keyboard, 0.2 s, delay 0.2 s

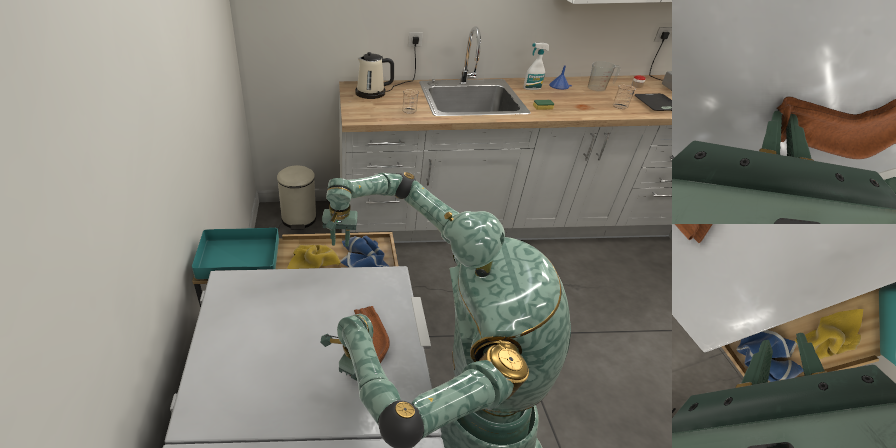R 2 1046 1244, 0 100 0, -99 0 12, 35. L 45 1163 802, 4 100 8, 51 -9 85, 9. Base. Camera 1238, -1 61 79, 100 1 0

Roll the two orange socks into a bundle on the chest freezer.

L> d1 r2 w1 x7
